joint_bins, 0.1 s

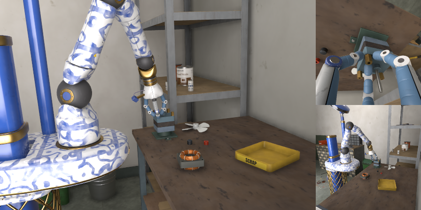R joints 25 22 63 132 -40 25 -12, 390 214 117, 21 20 -96, 15 96 24, 21, tips 0 -19 147, 16 9 146, -16 9 147. Torso joints 513. Base. Camera 117 -959 420, 22 95 -21, 97 -24 -5

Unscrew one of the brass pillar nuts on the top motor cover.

120 124 117 128 142 125 159 38 128 128 128 128 128 128 128 128 128 128 128 128 128
